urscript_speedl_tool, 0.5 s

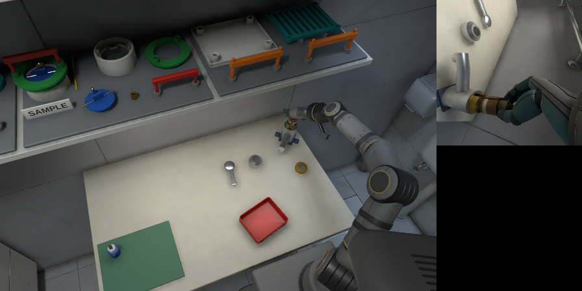R 298 888 777, 12 77 63, -98 0 19, 18, tips 12 23 104, 17 53 105, 4 55 105. Base. Camera 1053, 1 81 58, 100 -1 0

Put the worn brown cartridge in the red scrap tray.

speedl(in_tool([0.187, 0.052, -0.130, -0.63, 0.05, -0.72]), a=5)
rq_move(246)
set_thumb([-0.001, 0.001, -0.001])
set_index([0.000, 0.001, 0.000])
set_middle([0.000, 0.000, 0.001])
set_base([0.000, 0.000, 0.000])
